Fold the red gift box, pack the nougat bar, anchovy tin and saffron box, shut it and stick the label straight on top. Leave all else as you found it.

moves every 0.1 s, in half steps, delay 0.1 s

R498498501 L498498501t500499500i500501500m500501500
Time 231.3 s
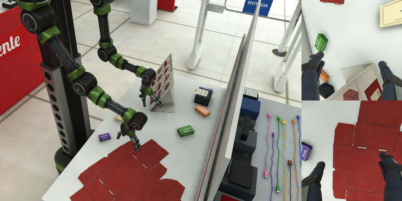C540 R482784494499600500583500444126t500425646i512574647m488574647e424698519 L520784579540588473427548549126t500575645i512426647m488426647e439716633

L493498483497496499500t500491500i500509500m500509500
L484498459491490500500t500495502i500503501m500503501
L468496422484480498500t500488504i500509503m500509503
L451494393478470501500t500497499i500504499m500504499
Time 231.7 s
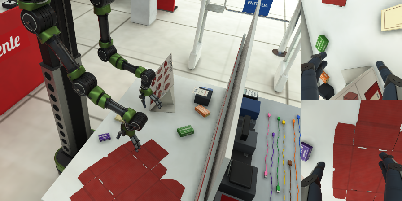C540 R482784494499600500583500444126t500425646i512574647m488574647e424698519 L518784574541587472425550544120t500568647i512431648m488431648e440716633

L431490373474462505500t500499498i500502499m500502499
L416486367472458510500i500500498m500500498
L399484374474456516500t500500499
L387482381475456522500t500490502i500508501m500508501
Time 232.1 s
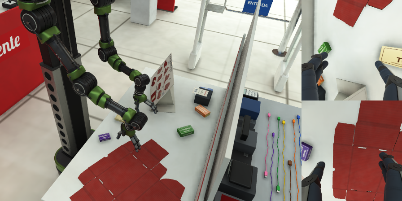C540 R482784493499600500583500444126t500425646i512574647m488574647e424698519 L507782553545584470417551520115t500567646i512435647m488435647e440716631

L377484392479456527500t500497500i500502500m500502500
L368484403481458532500t500492501i500506501m500506501
L358488415486460537500t500503498i500498499m500498499
L353490427489462540500t500503499
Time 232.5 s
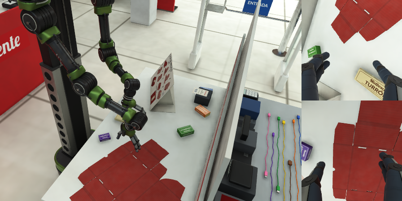C540 R482784493499600500583500444126t500425646i512574647m488574647e424698519 L487780537539588472408539494103t500560646i512440647m488440647e440715629

L348494437493466540500
L346496447497468543500
L345506459499470544500
L344516468502472545500
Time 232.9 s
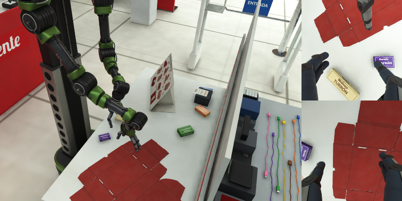C540 R482784493499600500583500444126t500425646i512574647m488574647e424698519 L463780528524594476405518476110t500564645i512437646m488437646e439715627

L362532479504476540500
L394546487505482531500
L435546496504488520500
L467532499
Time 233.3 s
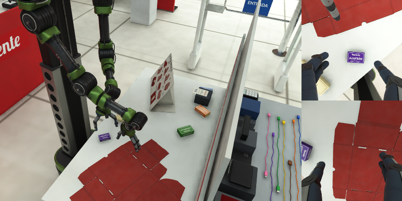C540 R482784493499600500583500444126t500425646i512574647m488574647e424698519 L444786525509598480406502465110t500564645i512437646m488437646e439715625

hold
L494504502
hold
hold
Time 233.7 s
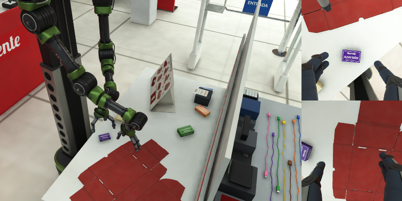C540 R482784493499600500583500444126t500425646i512574647m488574647e424698519 L443788525507598481407500464110t500564645i512437646m488437646e439715625

hold
hold
L499498503
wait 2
L499506503t500499500i500502500m500502500
L498544501t500491500i500510500m500510500
L497586499t500488500i500513500m500513500
L497606499t500488500i500513500m500513500
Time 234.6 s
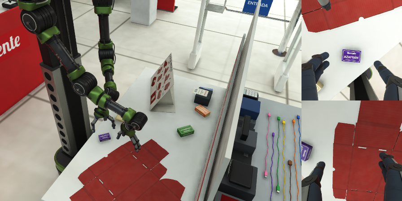C540 R482784493499600500583500444126t500425646i512574647m488574647e424698519 L443791525507598481407500464101t500560646i512442646m488442646e439715624

L500600500t500488500i500513500m500513500
L499566503t500488500i500513500m500513500
L501534502t500493500i500505500m500505500
L499512503t500493500i500505500m500505500
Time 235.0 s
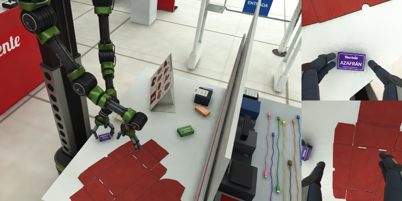C540 R482784493499600500583500444126t500425646i512574647m488574647e424698519 L443806525507598481407500464070t500545646i512457646m488457646e440714618

Lt500485498i500512499m500512499
Lt500476496i500519498m500519498
L501498506t500476495i500519497m500520497
L507494525509496500500i500519497
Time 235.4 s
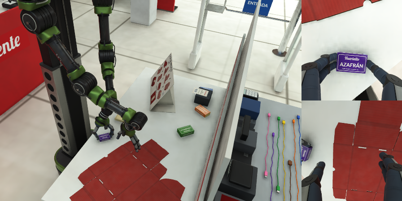C540 R482784493499600500583500444126t500425646i512574647m488574647e424698519 L443807525507598481407500464064t500541645i512460646m488460646e440714618

L515488555518490501500t500481497i500517498m500517498
L522472591524480500500t500484497i500515498m500515498
L527456621524470500500t500486498i500513498m500513498
L529442638518460501500t500487499i500512499m500513499
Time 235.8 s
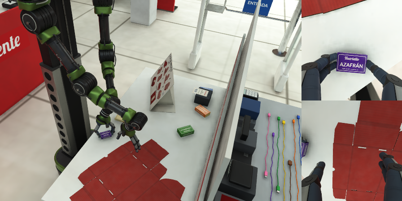C540 R482784493499600500583500444126t500425646i512574647m488574647e424698519 L445804534508599490409503459064t500541645i512460646m488460646e438715627

L531434646510454502500t500487499m500512499
L534432649503450503500
L537434650499448503500i500511499m500511499
L543446649496444502500
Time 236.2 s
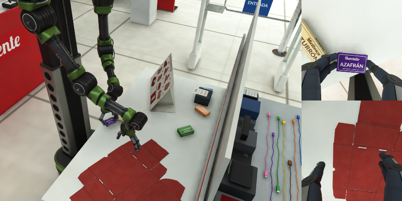C540 R482784494499600500583500444126t500425646i512574647m488574647e424698519 L450795557508600497422504438064t500542645i512460646m488460646e431714650

L550464650496440502500
L556494648496436502500
L562524643496434500500
L565554633496432495500
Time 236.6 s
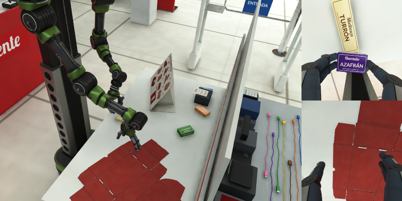C540 R482784494499600500583500444126t500425646i512574647m488574647e424698519 L459790580506600497445501416064t500542645i512460646m488460646e414708663

L568572621496434491500
L569564594496442480500
L567546569495454474500
L549524542497470477500
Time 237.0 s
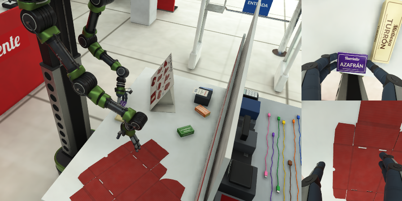C540 R482784494499600500583500444126t500425646i512574647m488574647e425698519 L470799597512599497477500403064t500542645i512460646m488460646e400706656

hold
hold
L503500503500498496500
hold
